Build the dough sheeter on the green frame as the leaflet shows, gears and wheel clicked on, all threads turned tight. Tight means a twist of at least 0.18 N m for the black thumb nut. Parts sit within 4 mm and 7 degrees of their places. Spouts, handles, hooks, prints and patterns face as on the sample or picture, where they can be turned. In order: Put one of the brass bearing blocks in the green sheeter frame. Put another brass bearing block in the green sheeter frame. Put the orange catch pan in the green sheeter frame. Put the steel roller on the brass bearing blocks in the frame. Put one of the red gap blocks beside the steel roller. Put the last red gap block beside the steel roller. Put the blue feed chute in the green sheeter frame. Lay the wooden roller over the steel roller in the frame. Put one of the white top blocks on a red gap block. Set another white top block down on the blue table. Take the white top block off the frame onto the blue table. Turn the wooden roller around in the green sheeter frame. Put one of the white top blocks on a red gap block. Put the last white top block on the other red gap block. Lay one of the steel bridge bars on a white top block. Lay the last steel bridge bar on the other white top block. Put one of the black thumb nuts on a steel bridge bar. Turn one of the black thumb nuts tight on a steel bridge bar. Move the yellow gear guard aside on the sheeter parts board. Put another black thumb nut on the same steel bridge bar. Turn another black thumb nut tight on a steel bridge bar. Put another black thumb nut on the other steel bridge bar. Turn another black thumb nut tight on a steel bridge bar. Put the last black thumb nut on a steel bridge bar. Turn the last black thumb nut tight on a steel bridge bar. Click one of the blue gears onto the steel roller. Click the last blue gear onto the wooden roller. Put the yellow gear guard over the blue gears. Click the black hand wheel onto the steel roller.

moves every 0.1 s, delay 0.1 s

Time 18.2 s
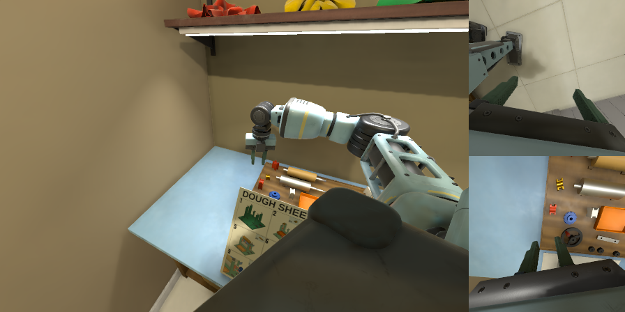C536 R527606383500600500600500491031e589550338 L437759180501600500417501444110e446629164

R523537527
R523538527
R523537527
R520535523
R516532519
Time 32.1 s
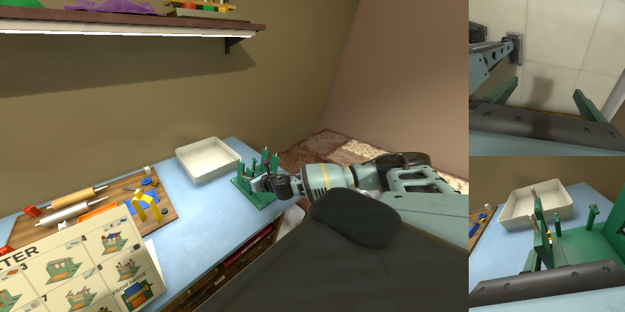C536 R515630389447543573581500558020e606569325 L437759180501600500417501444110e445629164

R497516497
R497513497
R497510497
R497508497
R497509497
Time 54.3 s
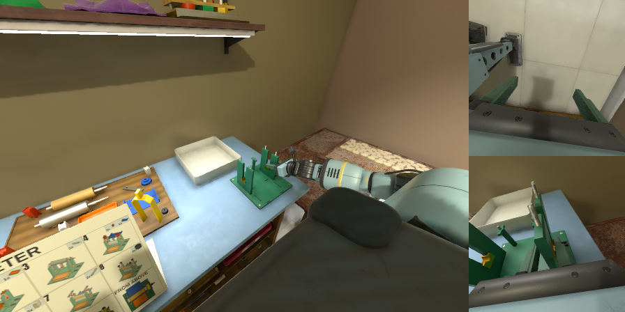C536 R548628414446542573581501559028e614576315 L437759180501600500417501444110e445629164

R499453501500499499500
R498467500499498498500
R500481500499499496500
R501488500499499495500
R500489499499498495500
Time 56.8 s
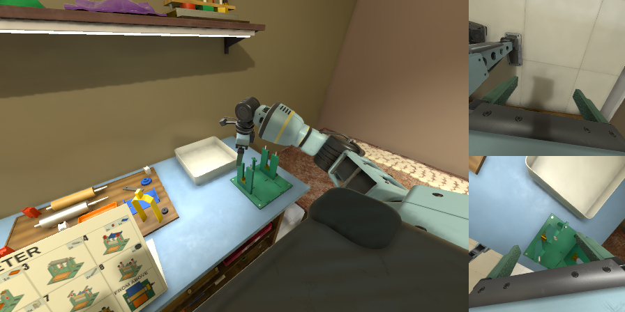C536 R503601391491599509504491600109e569566343 L437759180501600500417501444110e445629164

R483508490492490492500
R490509493493493495500
R496507496496496497500
R499505499498498498500
hold
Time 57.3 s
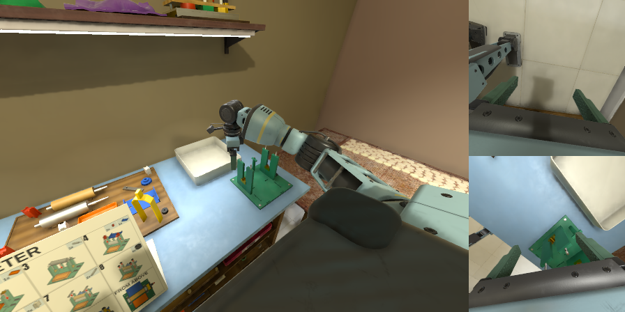C536 R498605387500600498491502600109e560566344 L437759180501600500417501444110e446629164

hold
hold
B501501503
B505505513
B511510527
B517515540
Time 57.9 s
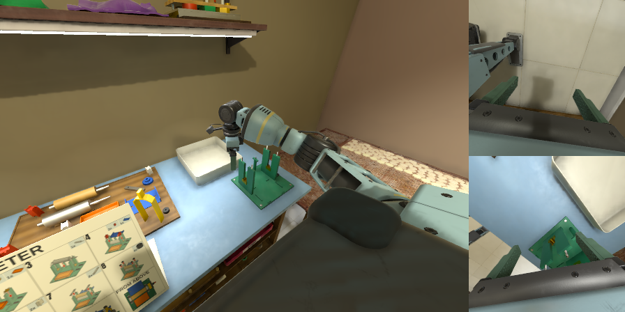C536 R498605387500600498491502600109e558566344 L436759180501600500417500444110e445629164

B522520551
B525524561
B527527568
B529529572
B529529573
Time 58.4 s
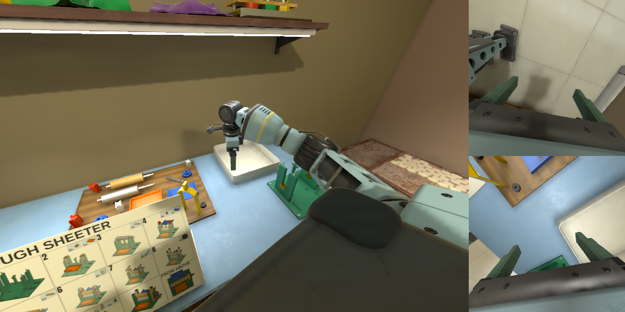C536 R498605387500600498491502600109e559566344 L437759180501600500417501444110e445629164

B528528571
B527526566
B524523559
B520519550
B515515539
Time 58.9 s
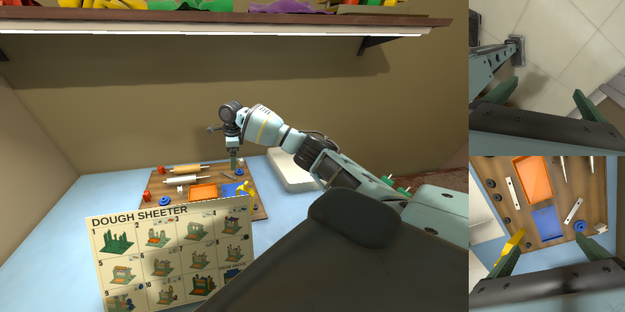C536 R498605387500600498491502600109e559566344 L437759180501600500417501444110e446629164

B510509526
R502499499 B505504511
hold
hold
hold
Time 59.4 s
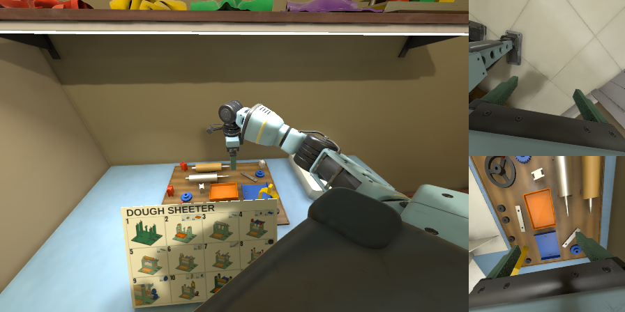C536 R498605387500600498491502600109e559566344 L437759180501600500417501444110e446629164

hold
hold
hold
hold
hold
Re503491502
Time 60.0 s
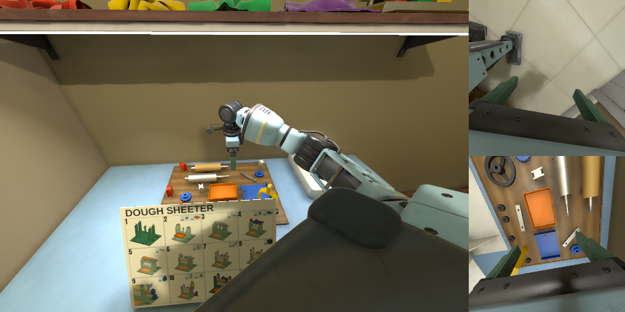C536 R498605387500600498491502600109e559566344 L437759180501600500417501444110e445629164

Re505483503
Re505481502
Re504482502
Re504483502
R501501500e503484501
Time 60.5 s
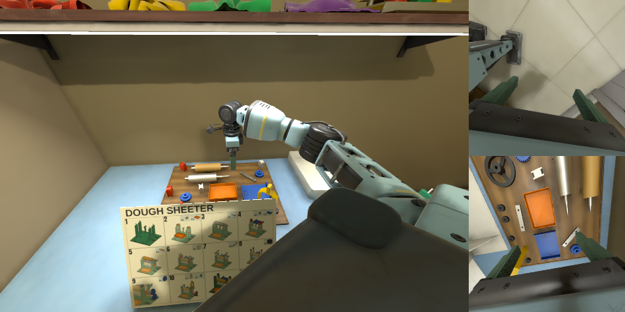C536 R498605387500600498491502600109e561558345 L437759180501600500417501444110e446629164

Re502482500
Re501482500
Re500484501
Re499483501
Re499482500
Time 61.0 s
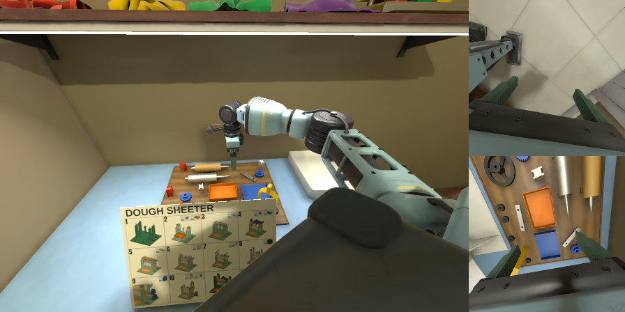C536 R498605387500600498491502600109e562549345 L437759180501600500417501444110e446629164

R500499499e498482499
Re497484499
R501500501
hold
R500500500
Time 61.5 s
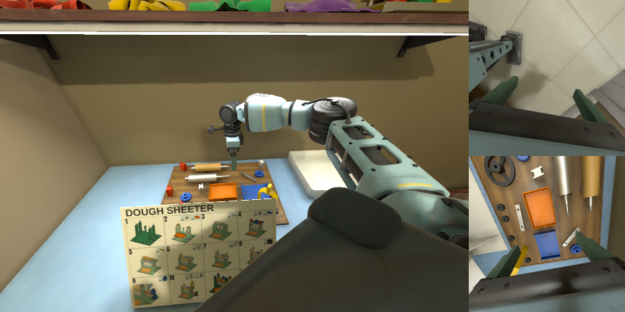C536 R498605387500600498491502600109e561541345 L437759180501600500417501444110e446629164

hold
hold
R498507499
R496516497
R493529496e493510501
R490538494500501500500e490512501
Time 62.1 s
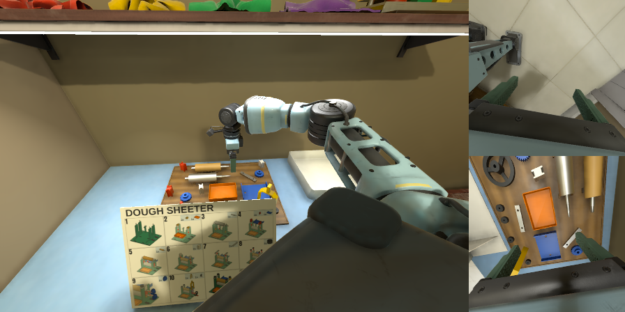C536 R497608387500600498491502600109e561543345 L437759180501600500417501444110e445629164

R489545493
R490547493501501500500
R491542495
R493535496
R496526497501500500500
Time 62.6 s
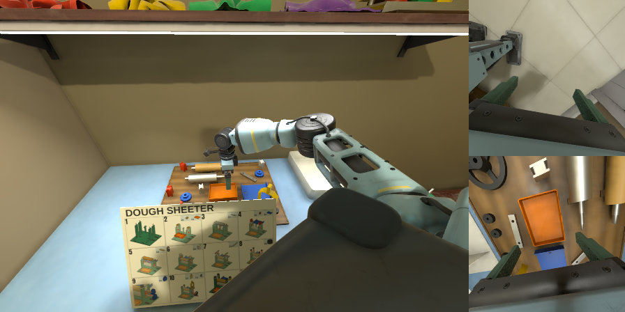C536 R492631384500600499493501600109e554553345 L437759180501600500417501444110e446629164

R498517499
R499509499
R500505500
hold
R500501500
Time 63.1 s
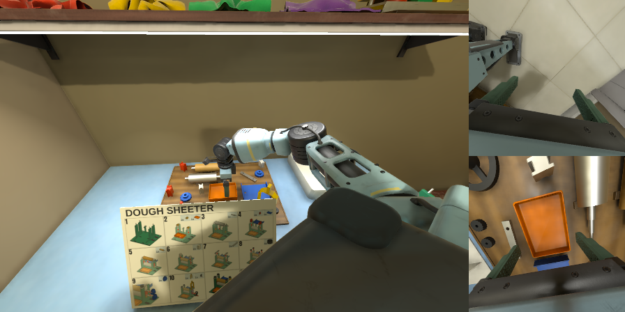C536 R491640383500600500493500600109e552558345 L437759180501600500417501444110e445629164

hold
R500501500
hold
hold
R500507500
R500514500e495505499
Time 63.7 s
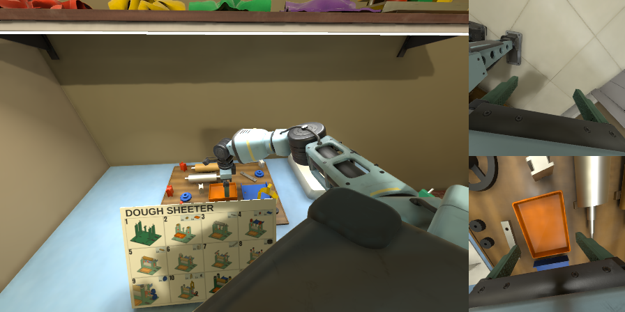C536 R491641383500600500493500600109e551558345 L437759180501600500417501444110e445629164

R500519500e493507499
R499518501
R500515500
R500509500
hold
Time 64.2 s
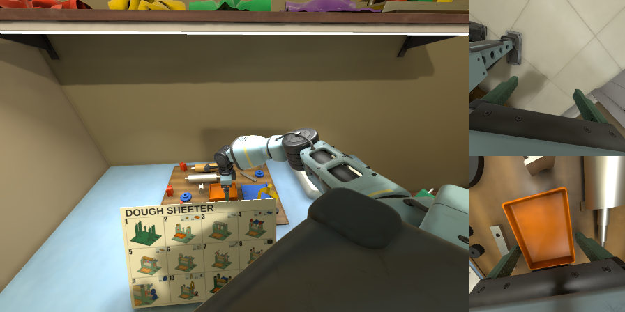C536 R491650383500600500493500600109e549562344 L437759180501600500417501444110e446629164

hold
R500500500500500500482
hold
hold
hold
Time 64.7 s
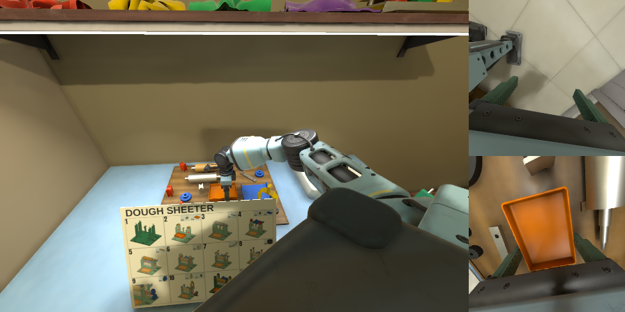C536 R491650383500600500493500600096e548563344 L437759180501600500417501444110e446629164

hold
R500500500500500500494
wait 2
R500492500500499500500
R502483500500498500500
R509474502500496500500
R519471504500494500500
R531474507500493501500
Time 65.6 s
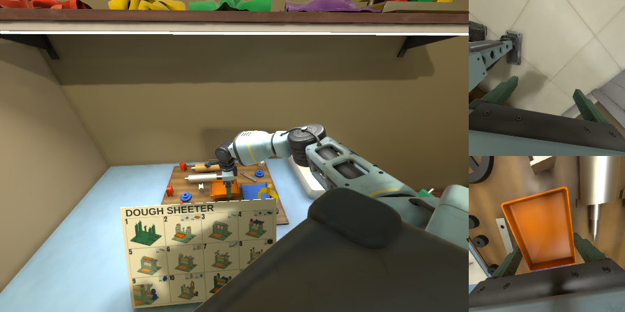C536 R494642384500600500488500599096e552559345 L437759180501600500417501444110e446629164

R541481508499492500500e537486499
R548489509499492500500e538489496
R551493509500492500500
R552494506500492500500
R552496500499491500500
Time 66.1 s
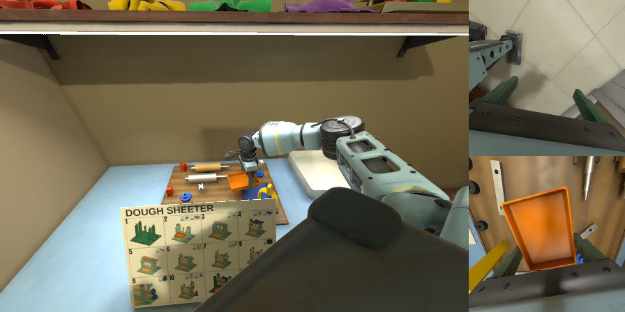C536 R518634388500600500473500596096e572553344 L437759180501600500417501444110e445629164

R552494496500491500500
R552493492500491500500
R548493489500492500500
R543494488500493500500
R531495490500495500500
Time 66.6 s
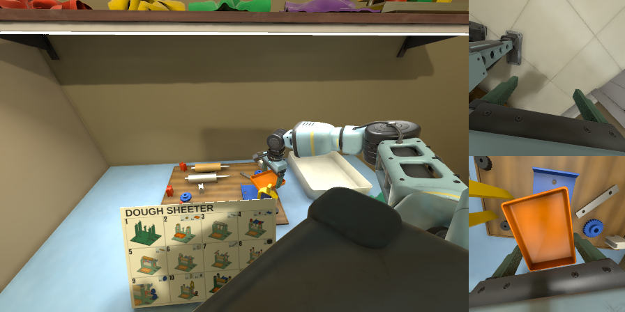C536 R545631384500600500458500591096e596552335 L437759180501600500417501444110e445629164

R519497493500496500500
R508498496
hold
R500500500
hold
R500500500
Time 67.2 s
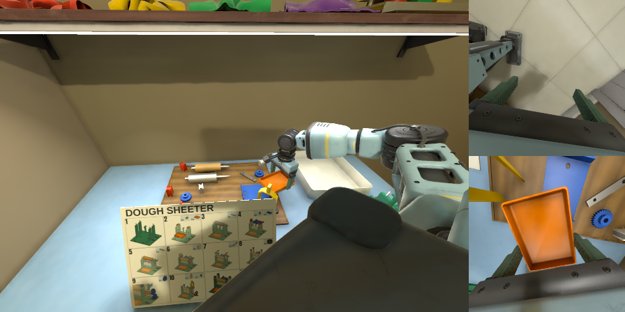C536 R553630382500600500453500588096e604552329 L437759180501600500417501444110e445629164

hold
B500500497
B500502487
B501504473
B502506459
B502508447
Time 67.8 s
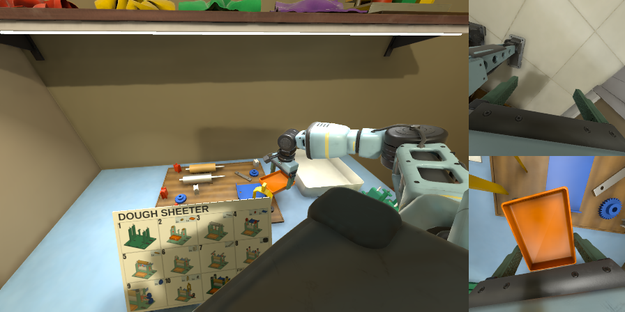C536 R553630382500600500453500588096e603552331 L437759180501600500417501444110e446629163

B502510438
B503510432
B503511428
B503511428
B503510431
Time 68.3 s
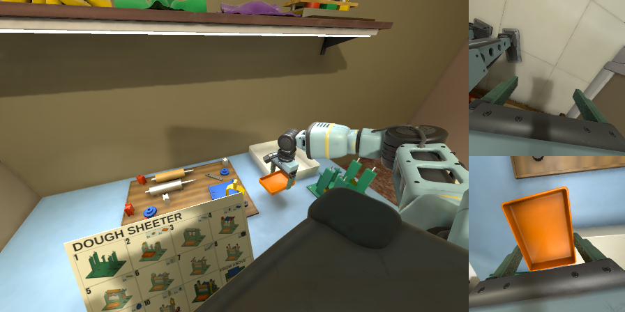C536 R553630382500600500453499588096e602552332 L437759180501600500417501444110e448629163

B503509437
B502508445
B501507456
B501505468
B501502482
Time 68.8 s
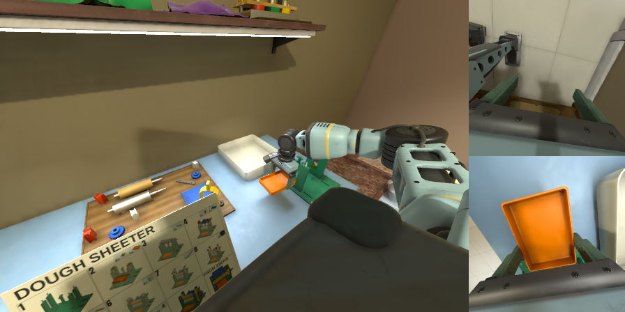C536 R553630382500600500453499588096e603552331 L437759180501600500417501444110e446629164

hold
hold
hold
hold
R503497493
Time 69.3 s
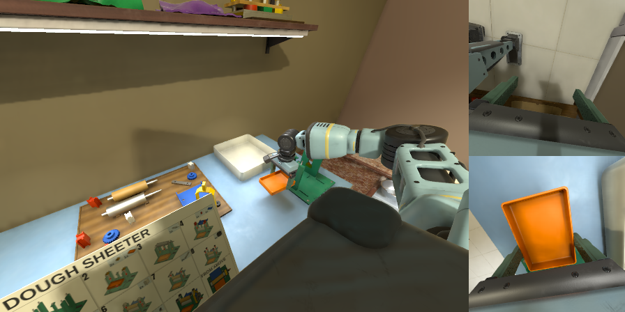C536 R553630382500600500453500588096e604552329 L437759180501600500417501444110e445629164

R509495486500499500500
R517491477
R524489470500499500500
R529489469499498500500
R532491473499498500500
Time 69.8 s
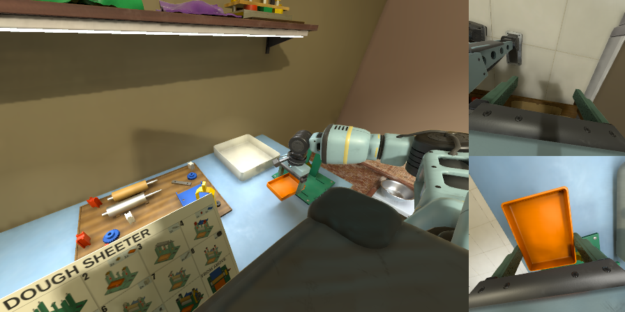C536 R562626371500600501452499588096e614552321 L437759180501600500417501444110e445629164

R536495480500498500500
R539499488
R539502498499499500500
R538506506499498500500
R538509515e505504493
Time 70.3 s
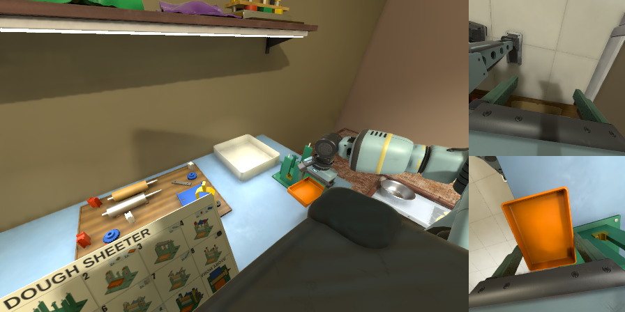C536 R582625364500600500449500586096e626552305 L437759180501600500417501444110e445629165

R538512521500499500500
R538514526500498500500
R538516529501498499500
R534516533501498499500
R528516534
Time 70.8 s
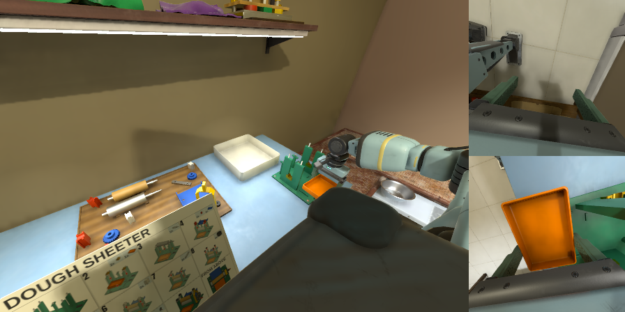C536 R603632377500600500446500584096e625553306 L437759180501600500417501444110e445629165

R515514533500498500500
R501513531
R490514528501499499500
R486516523501499499500
R490515514
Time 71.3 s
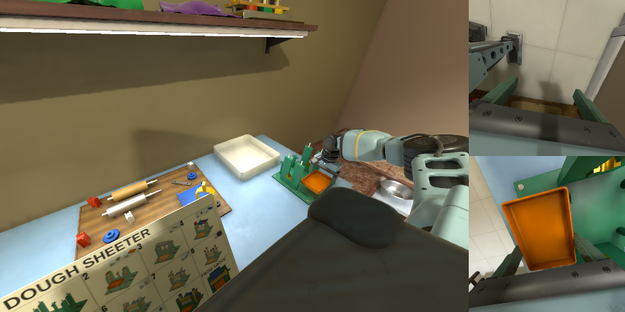C536 R606641393500600500443500582096e613554322 L437759180501600500417501444110e445629165

R496512506500499500500
R499508501
R500504500
R500502500
hold
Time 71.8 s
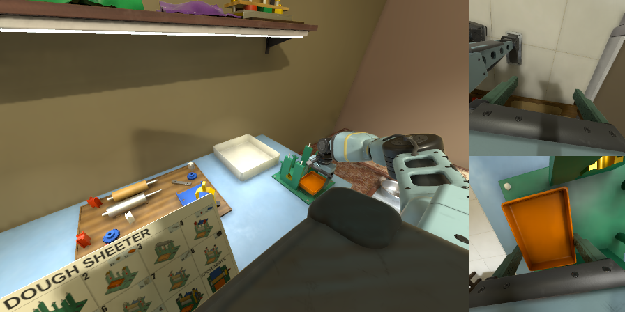C536 R604646396500600500443500582096e607557327 L437759180501600500417501444110e445629165

hold
R500500500
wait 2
R500501499
R500502498
R501503499501501500500
R501505500
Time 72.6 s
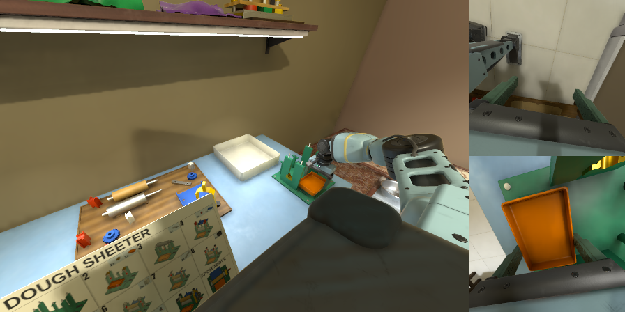C536 R604646396500600500443500582096e607557327 L437759180501600500417501444110e445629165

R501506499
R500505500
R500505500
R499505500
R500505500
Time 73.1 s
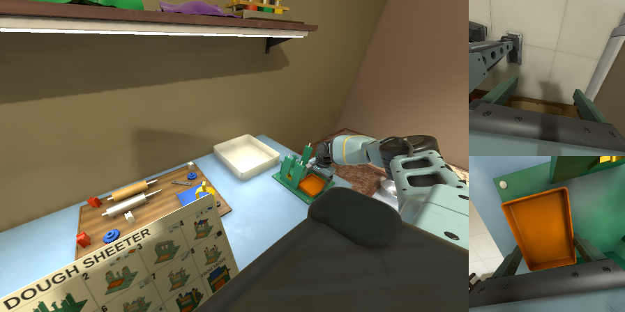C536 R604650396500600501443499582096e606558327 L437759180501600500417501444110e445629165

R500504500
hold
hold
R500500500500500500500
hold
hold
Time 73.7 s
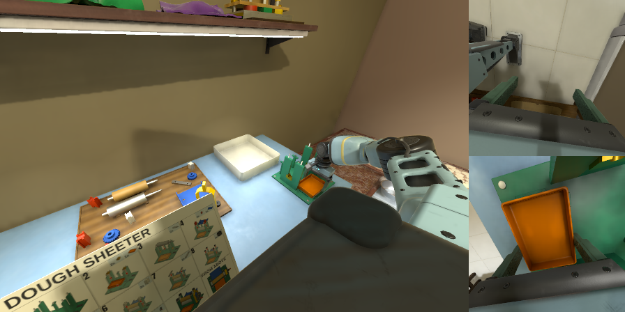C536 R604650396500600501443500582096e606559328 L437759180501600500417501444110e445629165

hold
R500501500500500500510
R500501500500500500508
hold
hold
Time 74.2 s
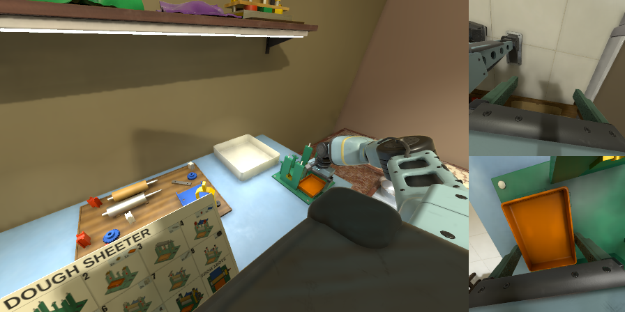C536 R604650396500600501443500582104e605559328 L437759180501600500417501444110e445629165

R500499500
R500495500
R500489500500500501500
R500481500500504500500
R498473500500510498500
R495469500499515497500
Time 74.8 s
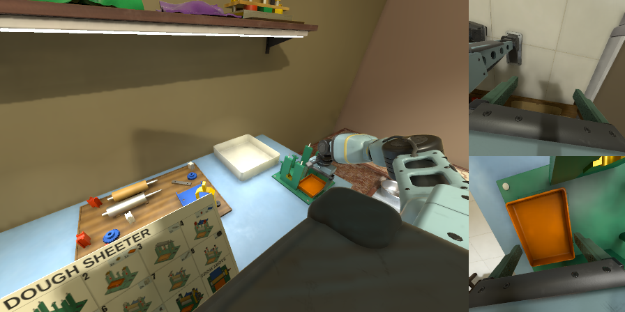C536 R604646396500600501445500584104e608557326 L437759180501600500417501444110e445629165

R493468500499517497500
R491467500499518497500
R490467500499518497500
R488468501499518496500
R486470501499517496460
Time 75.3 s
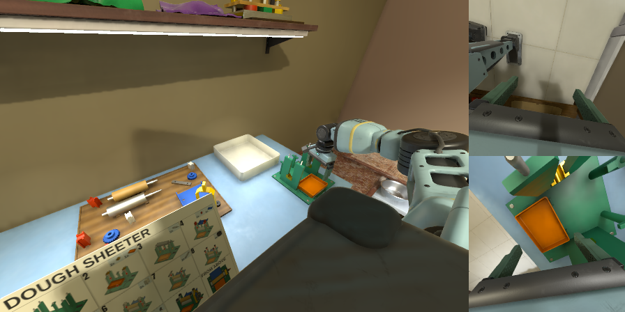C536 R600628396505600498474503597104e611552324 L437759180501600500417501444110e445629165

R483471501500517496460
R481472501500517496460
R479474502500518496473
R477476503500518496500e487490510
R475478503500517496500
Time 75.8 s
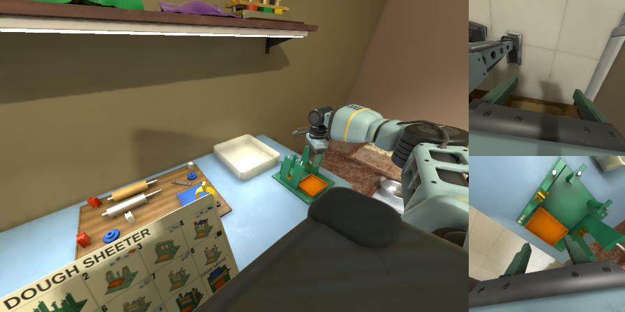C536 R591612396511599495508504600060e608549326 L437759180501600500417501444110e445629165

R474479503501517496500
R474484503501517496500
R474487503501515496500
R481495502501512497500
R489503501501508498500
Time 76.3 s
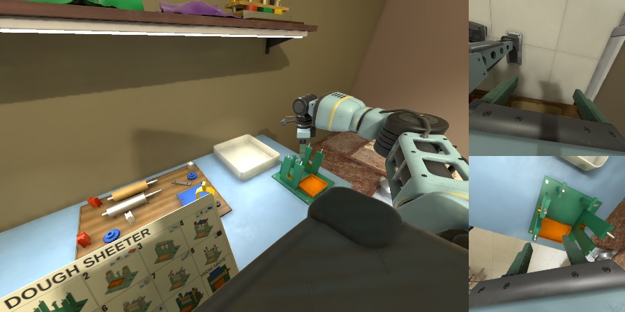C536 R576602398517598492539501592060e599545333 L437759180501600500417501444110e445629165

R497505500500504499500
R499503500
hold
hold
hold
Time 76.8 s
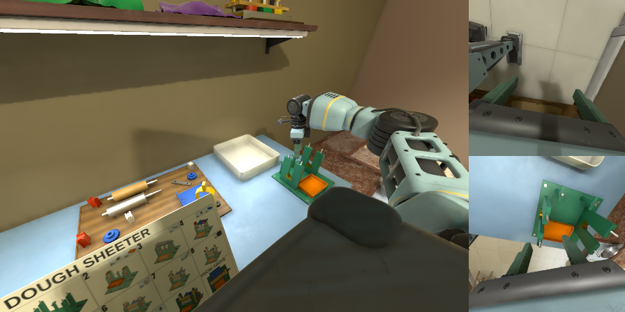C536 R574603398518598491546500589060e597545334 L437759180501600500417501444110e445629165

B500500503
B500500510
B500501519
B501501529
B501502537
B501502545
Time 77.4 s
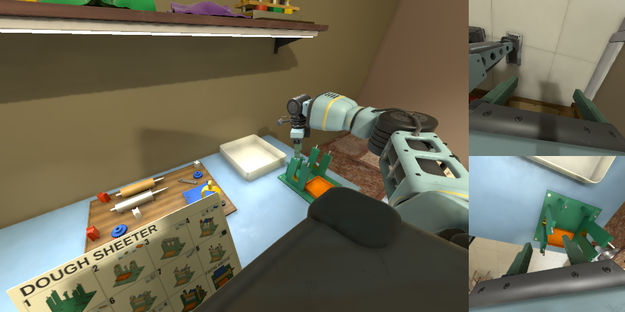C536 R574603398518598491546500589060e597545334 L437759180501600500417501444110e445629165

B501502553
B501502560
B501503565
B501503570
B502503574
